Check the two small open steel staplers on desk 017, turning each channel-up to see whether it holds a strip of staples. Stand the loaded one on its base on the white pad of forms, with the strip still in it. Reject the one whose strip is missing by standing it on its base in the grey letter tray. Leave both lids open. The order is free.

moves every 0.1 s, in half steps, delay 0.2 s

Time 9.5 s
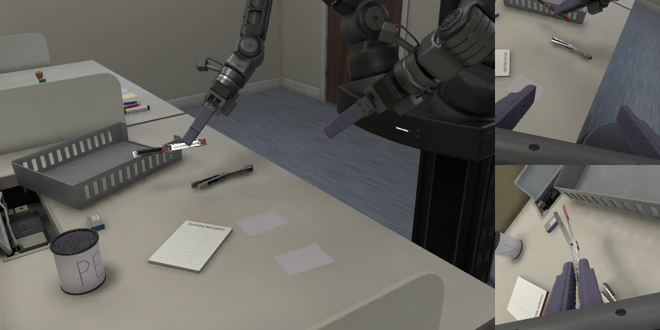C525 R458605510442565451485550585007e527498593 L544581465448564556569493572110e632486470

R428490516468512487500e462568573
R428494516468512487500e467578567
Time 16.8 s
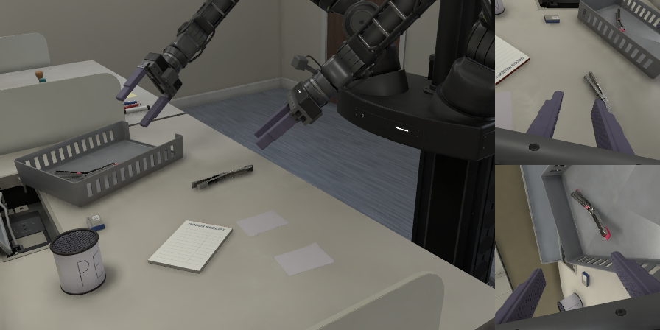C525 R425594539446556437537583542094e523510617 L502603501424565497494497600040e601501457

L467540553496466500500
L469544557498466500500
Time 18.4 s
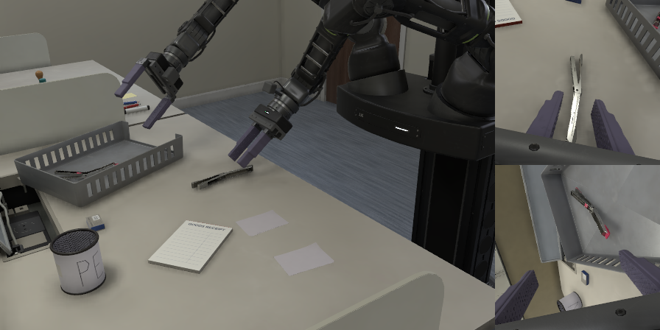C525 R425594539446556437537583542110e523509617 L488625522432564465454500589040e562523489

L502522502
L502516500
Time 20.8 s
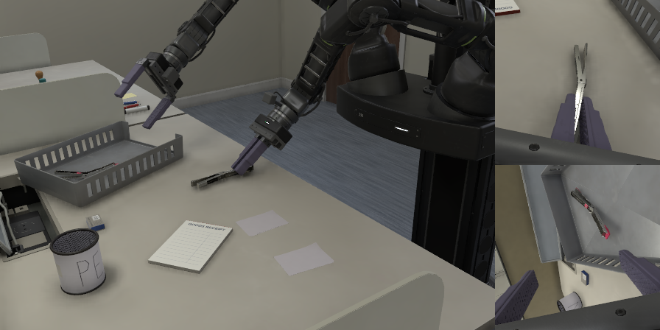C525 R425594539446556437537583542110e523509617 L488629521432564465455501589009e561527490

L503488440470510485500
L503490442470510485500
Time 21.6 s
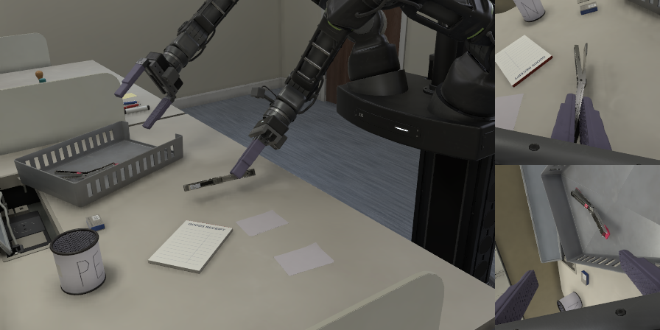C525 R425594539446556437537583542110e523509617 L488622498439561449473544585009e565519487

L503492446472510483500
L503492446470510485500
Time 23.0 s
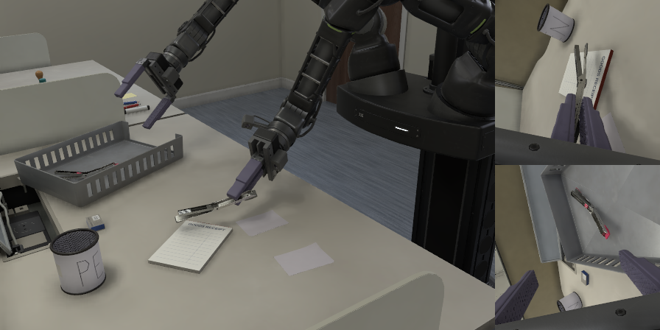C525 R425594539446556437537583542110e523509617 L488619464444543429510589545009e565518490

L502496480494488494500
L501492470490480494500e487516526
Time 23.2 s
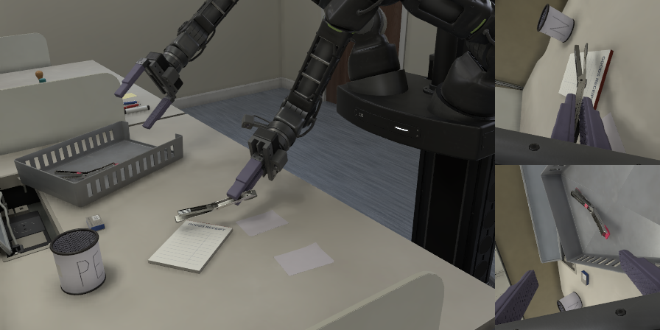C525 R425594539446556437537583542110e523509617 L488619464444543429510588545009e565518490

L499492466486476494500e481524542
L493498472486478494500e477536546
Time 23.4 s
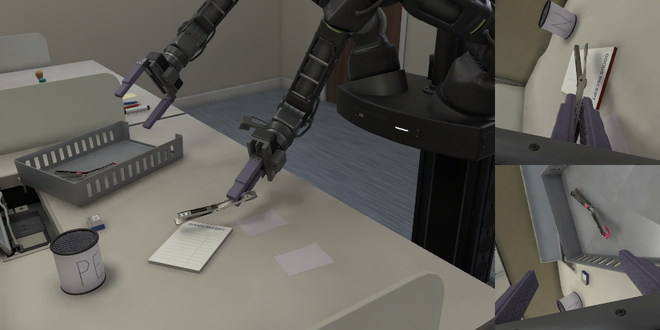C525 R425594539446556437537583542110e523509617 L488619462448543426510589544009e564519491

L488508478488482496500e475546543
L494516490492488500500e481540534
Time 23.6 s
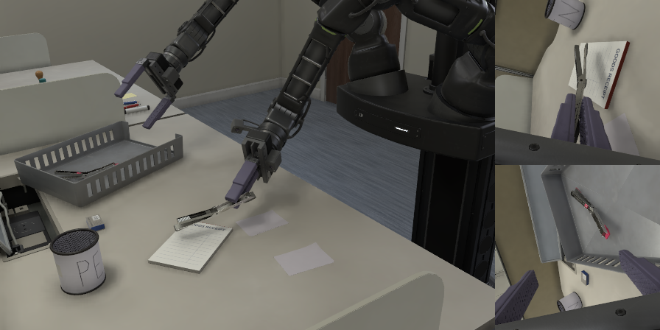C525 R425594539446556437537583542110e523509617 L488618458457540419509591540009e562521495

L500522500e487528524
L502522504e494518520
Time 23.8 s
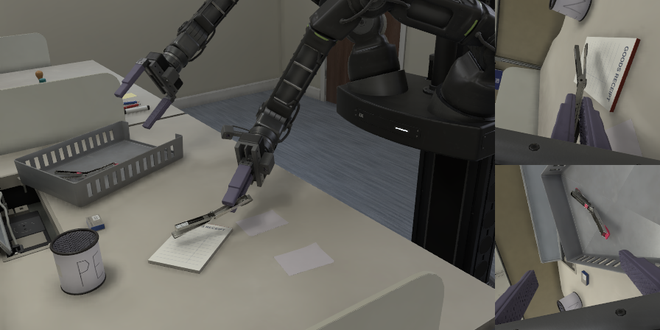C525 R425594539446556437537583542110e523509617 L486619456464537414508593537009e560526500

L504518506e496514518
L504516508e496514514
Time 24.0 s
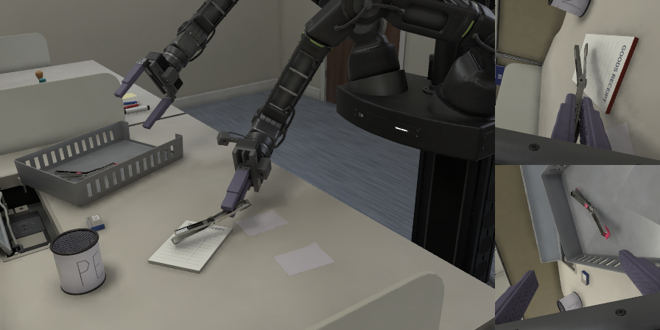C525 R425594539446556437537583542110e523509617 L486622456465535413507593535009e558529503

L504516506500500500513
L504510502
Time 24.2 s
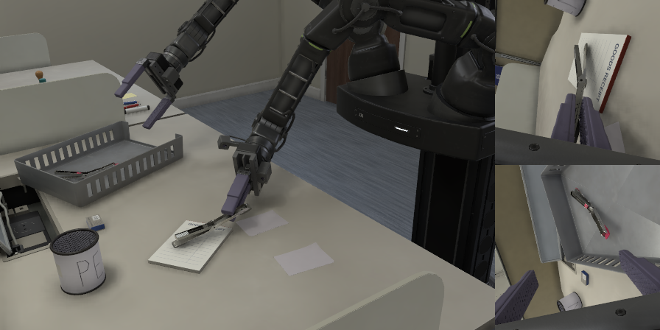C525 R425594539446556437537583542110e523509617 L486624456465535413507593535009e558531505

L502502500
hold
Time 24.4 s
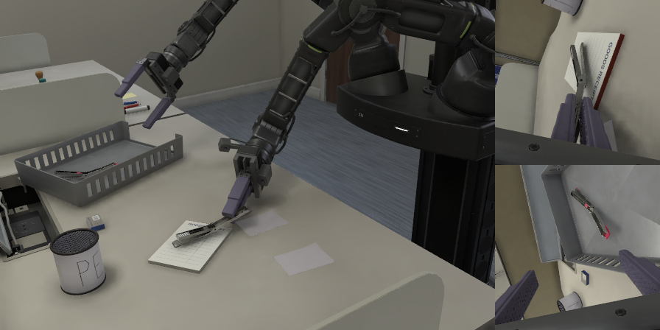C525 R425594539446556437537583542110e523509617 L486626457465535413507593535009e557532506

hold
hold
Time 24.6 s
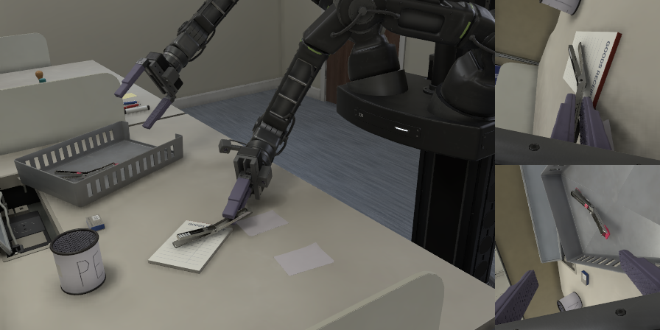C525 R425594539446556437537583542110e523509617 L486627457465535413507593535013e557533506

hold
hold
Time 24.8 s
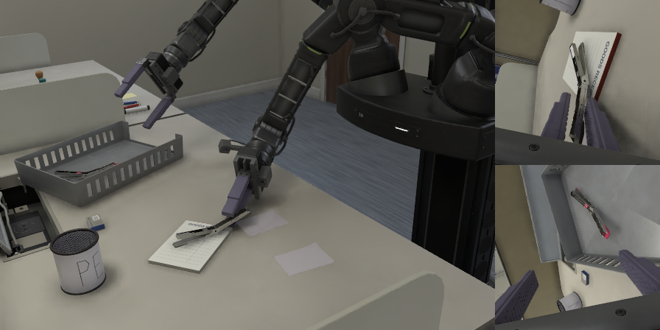C525 R425594539446556437537583542110e523509617 L486627457465535413507593535022e557533506

L498498506
L496496514
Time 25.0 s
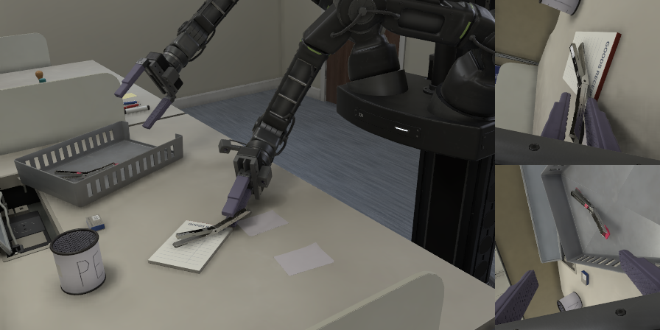C525 R425594539446556437537583542110e523509617 L486627457465535413507593535022e557533506

L501488526e501496524
L511478536500500500540e509478538
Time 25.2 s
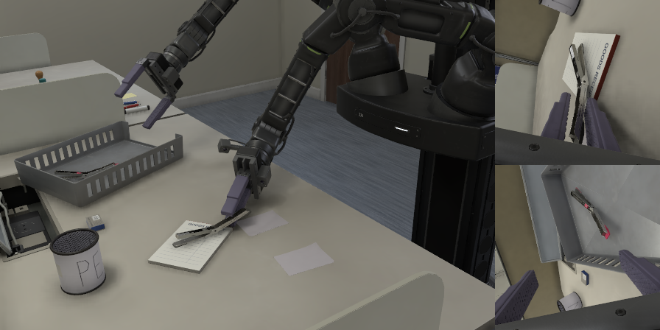C525 R425594539446556437537583542110e523509617 L485626458465536413507593535022e557533506

L527454537502500500540e519450526
L541432529506500498540e532424505
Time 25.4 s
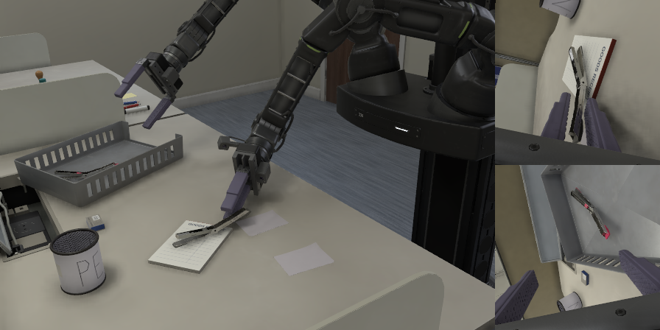C525 R425594539446556437537583542110e523509617 L486625462465535413507593535022e557532508

L552420519510500496540
L560416513514500494540
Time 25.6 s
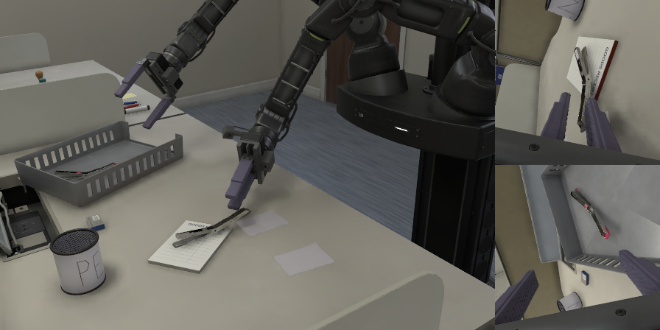C525 R425594539446556437537583542110e523509617 L489619466465537414507593537027e559527512

L564418509516498492540
L562422507514498492540
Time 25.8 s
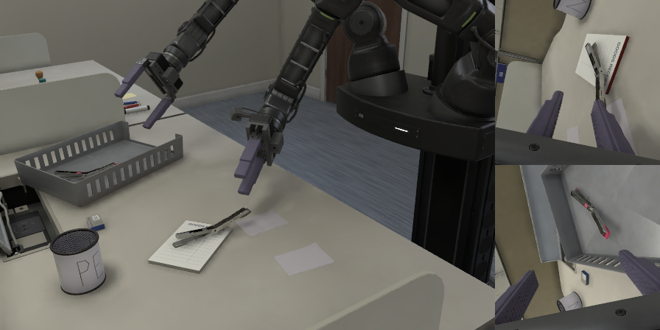C525 R425594539446556437537583542110e524509616 L495610468465541416509591540045e564517510

L552436503510498496540
L538454499506498498540
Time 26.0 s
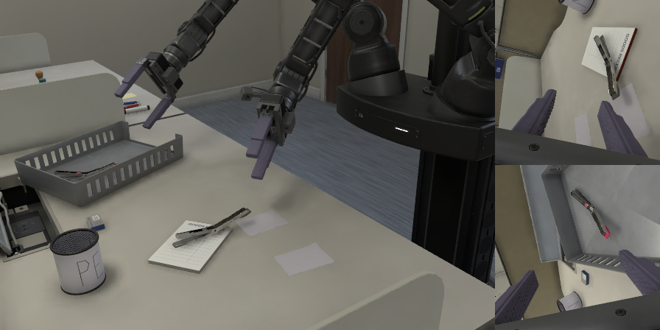C525 R425594539446556437537583542110e524509616 L502602469466547418512588546063e572505507

L520476498504498498534
L508492500
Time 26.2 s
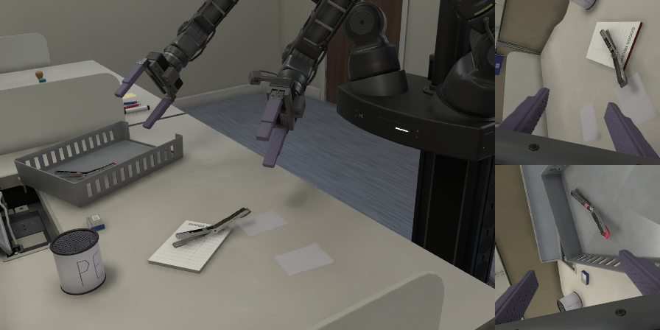C525 R425594539446556437537583542110e523509616 L507595469467550420512586549081e579498503

hold
hold
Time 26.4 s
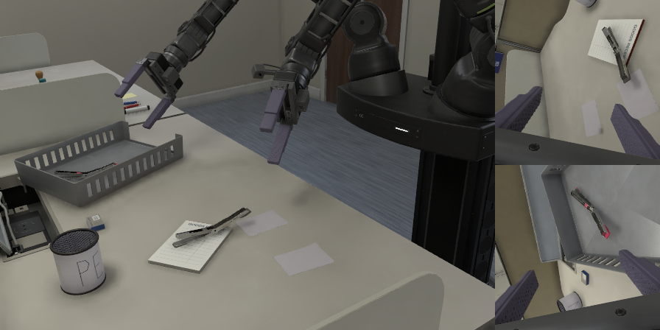C525 R425594539446556437537583542110e523509616 L508594469468552421513585550099e582495502

hold
hold
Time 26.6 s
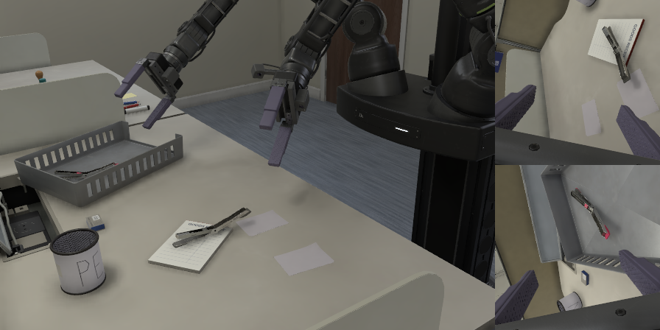C525 R425594539446556437537583542110e523509616 L508594469468552421513585550110e582495502

hold
hold
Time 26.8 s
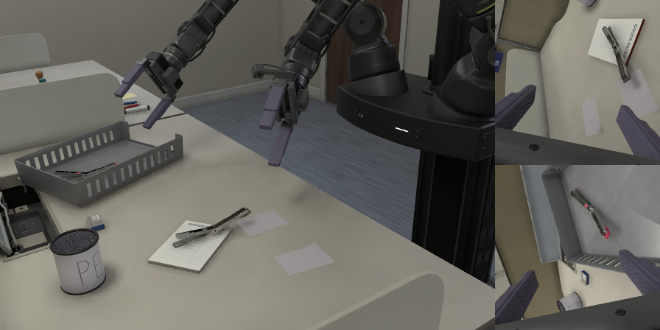C525 R425594539446556437537583542110e523509616 L508594469468552421513585550110e582495502

hold
hold
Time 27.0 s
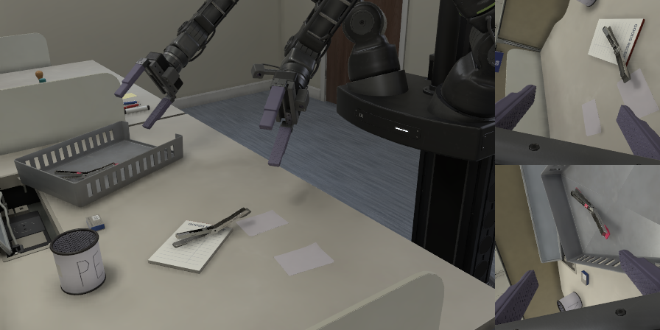C525 R425594539446556437537583542110e523509616 L508594469468551420513586550110e582495502

hold
hold
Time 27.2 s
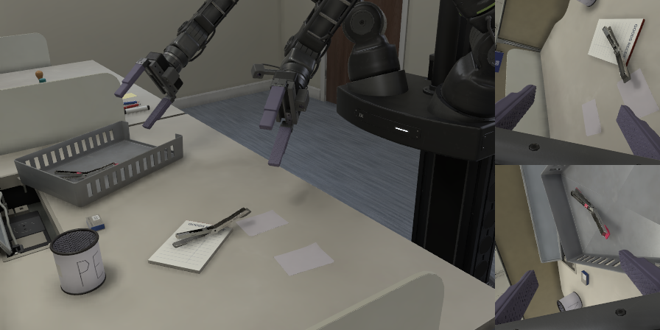C525 R425594539446556437537583542110e523509616 L508594469468551420513586550110e582495502

done
